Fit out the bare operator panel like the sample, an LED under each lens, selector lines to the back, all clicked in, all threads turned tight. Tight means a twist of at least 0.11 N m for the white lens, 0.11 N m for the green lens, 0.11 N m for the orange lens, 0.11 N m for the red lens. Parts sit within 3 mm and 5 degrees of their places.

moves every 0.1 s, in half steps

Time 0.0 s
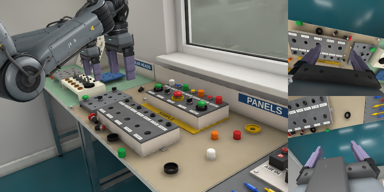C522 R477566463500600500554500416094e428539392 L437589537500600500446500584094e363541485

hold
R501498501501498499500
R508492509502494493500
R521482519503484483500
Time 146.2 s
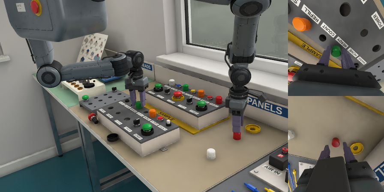C522 R578639492500600500546500589045e567514444 L481630548500600499406500534036e396577529

L499500499501392501500
L500500500501390501500
L501500501501394501487
L500500500500412500500
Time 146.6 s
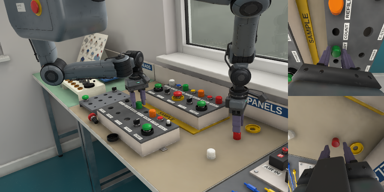C522 R577639492500600500546500589045e567514444 L481630548499600500411499454036e399577534

L500500500500432500500
L500500500500462500500
L500500500500496500500
L500500500500546500500
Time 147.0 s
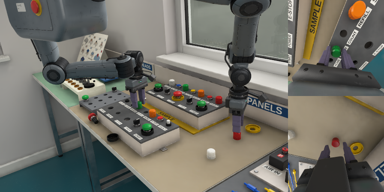C522 R578639492500600500546500589045e567514444 L481630548500600499429499429036e401576535

L500500500500588500500
L500500500500606500500
L500500500499610499500
L500500500499610499500
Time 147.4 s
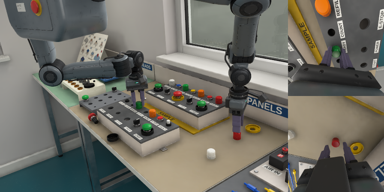C522 R577639492500600500546500589045e567514444 L481630548499600500401499485028e397577531

L500500500500608500500
L500500500499608499500
L500500500499610499500
L500500500499610499500
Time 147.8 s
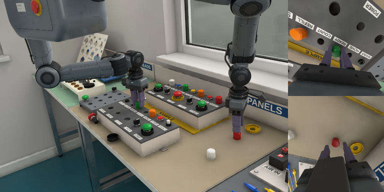C522 R577639492500600500546500589045e567514444 L481630548499600500430500571028e395577527

L500500500499608499500
L500500500499610499500
L500500500497610500500
L500500500497608500500
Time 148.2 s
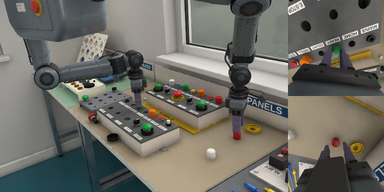C522 R577639492500600500546500589045e567514444 L481630548499600500496500600028e394578523

L500500500497608500500
L500500500497608500500
L500500500497610500500
L500500500499610501500
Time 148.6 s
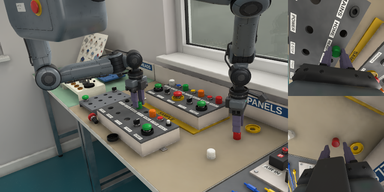C522 R577639492500600500546500589045e567514444 L481630548499600500578501563028e396577520

L500500500500608500500e510500493
L500500500497608500500
L500500500499610501500
L500500500500610500500
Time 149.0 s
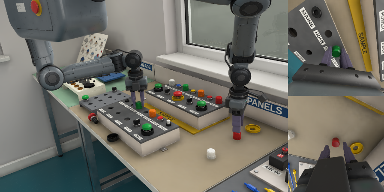C522 R577639492500600500546500589045e567514444 L481630548499600500599501485028e399577518

L500500500499608499500
L500500500499608499500
L500500500500610500500
L500500500497610500500e520498492
